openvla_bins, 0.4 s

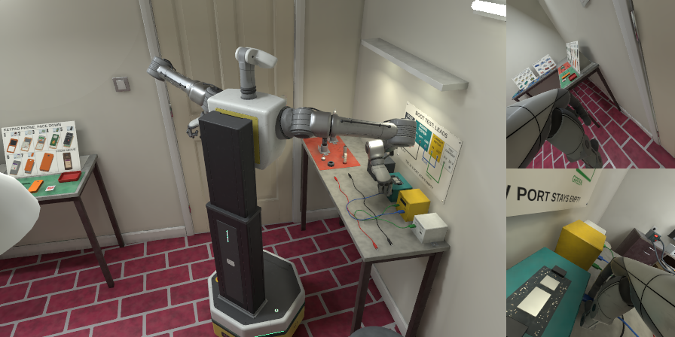R 644 124 1719, 15 85 51, 8 50 -86, 0, tips 18 40 120, 19 62 122, 7 49 67, -11 47 61. L -321 -176 2018, 0 80 60, 100 0 1, 15, tips 16 -29 122, 18 -73 124, 7 -47 80, -11 -43 71. Base. Camera 1894, -5 -84 -53

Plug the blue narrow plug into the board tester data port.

128 129 128 128 128 128 0 128 128 128 127 131 131 128 128 128 128 128 128 128 128 128 128 128 128 37 128 128 128 128 128 128 128 128 128 128 128 128 128 128 128
